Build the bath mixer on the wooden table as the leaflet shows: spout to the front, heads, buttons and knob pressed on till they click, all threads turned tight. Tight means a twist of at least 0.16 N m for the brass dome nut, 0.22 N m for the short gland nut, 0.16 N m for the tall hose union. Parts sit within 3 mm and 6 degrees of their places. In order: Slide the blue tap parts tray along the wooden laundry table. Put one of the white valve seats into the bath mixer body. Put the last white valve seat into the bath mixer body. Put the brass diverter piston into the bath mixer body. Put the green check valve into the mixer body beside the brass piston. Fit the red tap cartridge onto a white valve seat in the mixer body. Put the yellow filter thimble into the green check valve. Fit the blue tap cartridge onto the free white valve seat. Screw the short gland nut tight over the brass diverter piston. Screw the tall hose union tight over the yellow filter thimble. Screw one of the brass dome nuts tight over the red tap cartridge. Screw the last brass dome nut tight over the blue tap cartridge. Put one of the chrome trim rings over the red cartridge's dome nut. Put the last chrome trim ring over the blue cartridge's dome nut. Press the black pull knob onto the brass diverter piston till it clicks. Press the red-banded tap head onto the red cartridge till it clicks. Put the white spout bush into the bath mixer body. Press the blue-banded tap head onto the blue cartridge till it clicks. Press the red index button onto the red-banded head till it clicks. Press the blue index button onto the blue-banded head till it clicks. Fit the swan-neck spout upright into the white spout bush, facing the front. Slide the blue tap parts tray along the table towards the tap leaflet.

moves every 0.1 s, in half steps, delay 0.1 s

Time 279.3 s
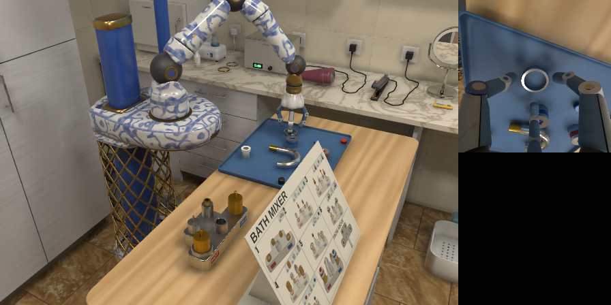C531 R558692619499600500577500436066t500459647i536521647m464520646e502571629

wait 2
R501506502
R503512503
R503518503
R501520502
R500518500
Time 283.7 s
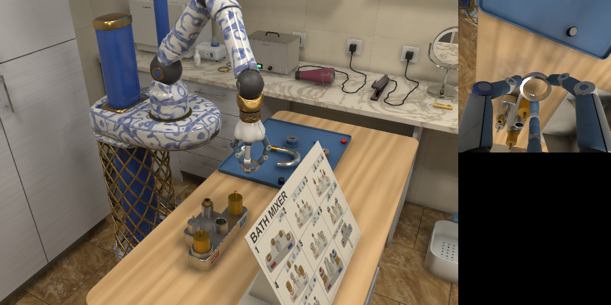C531 R511667513501600500578500437049t500469646i529517646m471516646e486557574

R460494409
R466498422
R475504443
R486510467i482492494
R493510485
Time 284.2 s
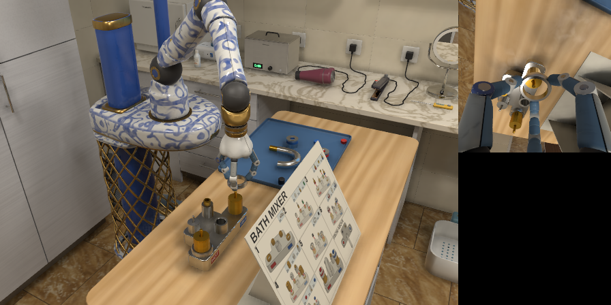C531 R501666491500600501578500437049t500469646i529517646m471516646e485564560

hold
R500502500
hold
hold
hold
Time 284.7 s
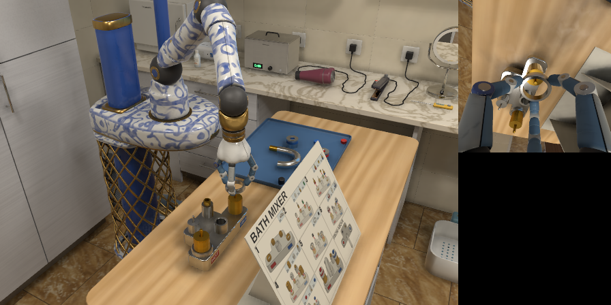C531 R501668489500600500578500437049t500469646i529517646m471516646e485566559

Rm518493494
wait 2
R500502500
R500506500
R499508498
R499510498
R500510500
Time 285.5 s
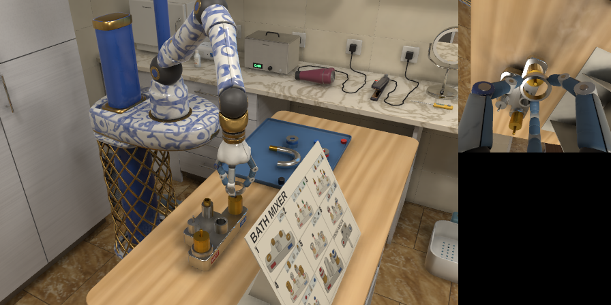C531 R500669489500600500578500437049t500469646i529517646m471517646e486566558

R498510501
R498510501
R500510500
R500510500
R500510500
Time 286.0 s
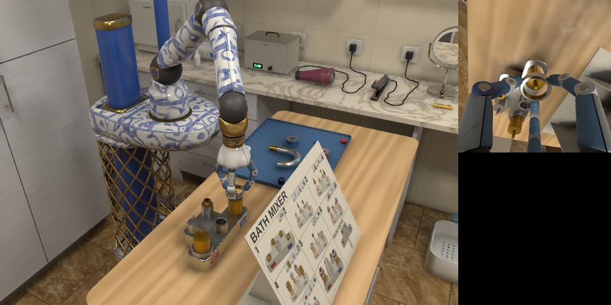C531 R500672489500600500578500437049t500469646i529517646m471517646e486567557

R500510500
R500510500
R500510500
R500510500
R500510500
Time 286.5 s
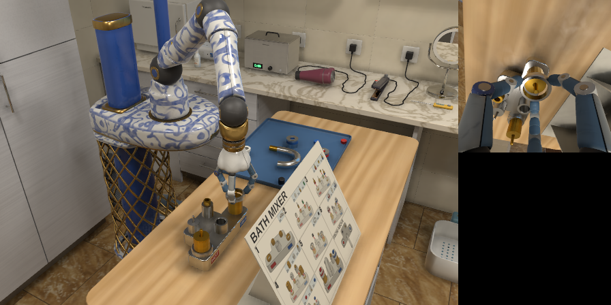C531 R500675489500600500578500437049t500469646i529517646m471517646e487568556

R500510500
R500510500
R500510500
R500510500
R500512500
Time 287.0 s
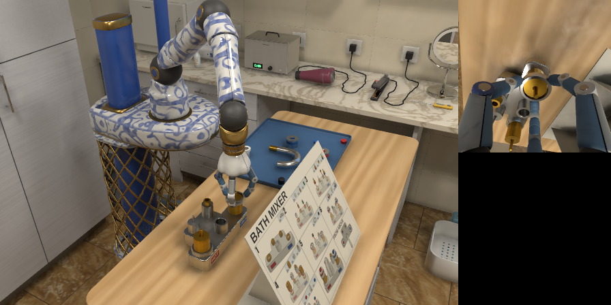C531 R500678489500600500578500437049t500469646i529517646m471517646e487570555

R500512500
R500510500
R500508500
R500510500
R500510500
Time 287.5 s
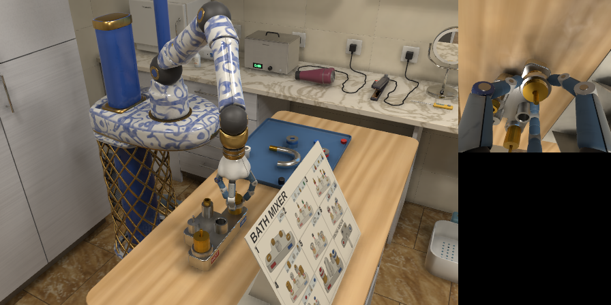C531 R500681489500600500578500437049t500469646i529517646m471517646e488571554

R500510500
R500512500
R500512500
R500510500
R500510500
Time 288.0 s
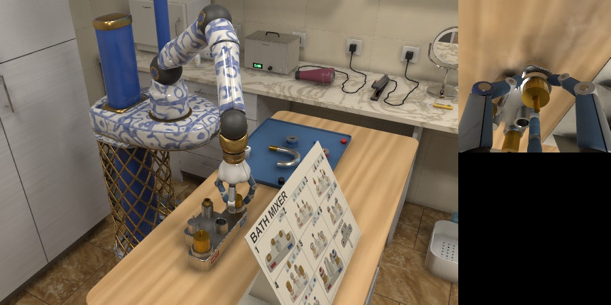C531 R500685489500600500578500437049t500469646i529517646m471517646e488573553

R500510500
R500510500
R500510500
R500510500
R500508500
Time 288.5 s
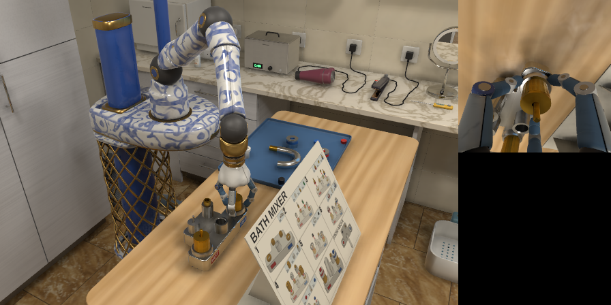C531 R500687489500600500578500437049t500469646i529517646m471517646e489574552

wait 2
Rt500509497i486494495m513495496
Rt500503499i495498499m504498499
Rt500499500i501500500m499500500
Rt500499500i501500500m499500500
Rt500498500i501501500m499501500
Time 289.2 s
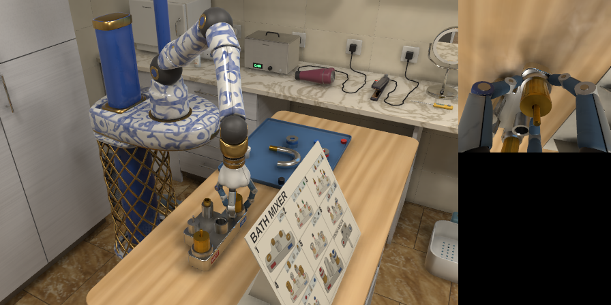C531 R500688489500600500578500437052t500468646i531518647m470517646e489574552

Rt500498500i502501500m498501500
Rt500494500i504503500m496503500
Rt500494500i505503500m495503500
Ri505503500m494504501
Rt500498501i501500500
R500498500t500499501m496502501
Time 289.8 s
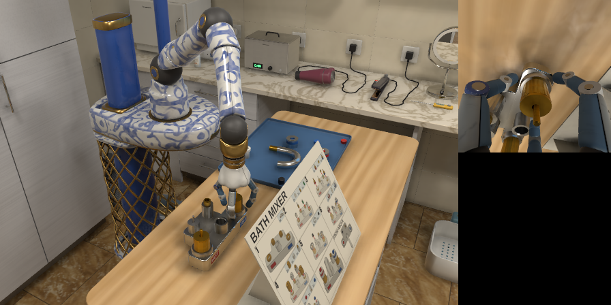C531 R501688489501600500578499437065t500461646i536521647m465520646e489574552

R500484500
R500466500
R498438501500498500500m502499500
R505420506500494500500e491464533
R523424528500484500500m503498500
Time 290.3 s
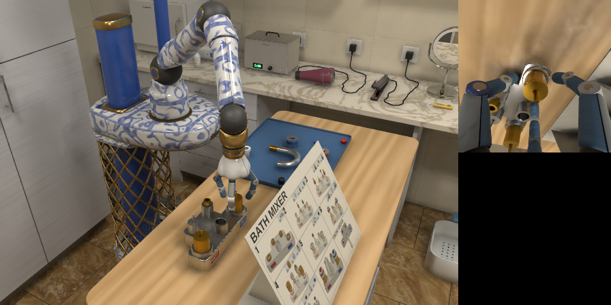C531 R500678489501600500579499438066t500460647i536520647m463521647e487571554

R543442550501472502500
R557480567501468502500
R564514577501468502500
R567536580501468502500
R566544578500468500500
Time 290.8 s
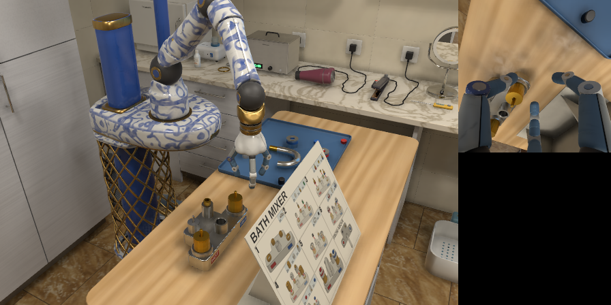C531 R514672505500600500592500460065t500460647i535520647m465520647e488563566

R564546577500468500500
R564546577502468499500
R563544575502468499500
R562544573500468500500e537518527
R554538564500472500500e534520526
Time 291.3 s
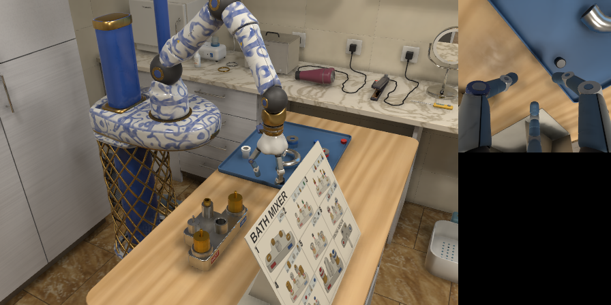C531 R531684525500600500599500489065t500460647i535520647m465520647e495565572

R544532552500478500500
R529520536
R518512522
R509506511
hold
